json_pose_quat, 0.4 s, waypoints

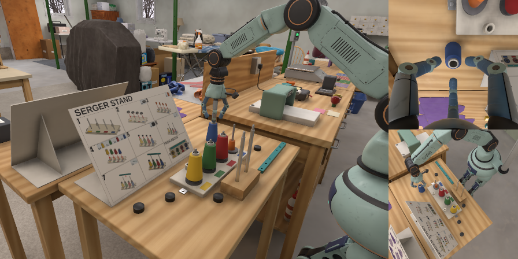R 583 -41 125, 0 1 -100, 44 90 1, 52, tips 0 -34 147, 29 17 146, -30 17 147. Camera 38 811 505, 55 -73 -41, -78 -62 5
{"arm": {"position": [0.583, -0.041, 0.125], "rotation": [0.001, -0.228, -0.974, -0.004], "gripper": 0.052, "thumb": [0.000, -0.034, 0.147], "index": [0.029, 0.017, 0.146], "middle": [-0.030, 0.017, 0.147]}}

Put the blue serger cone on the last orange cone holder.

{"arm": {"position": [0.585, -0.040, 0.105], "rotation": [0.000, -0.228, -0.974, -0.004], "index": [0.030, 0.017, 0.146], "middle": [-0.029, 0.017, 0.147]}}
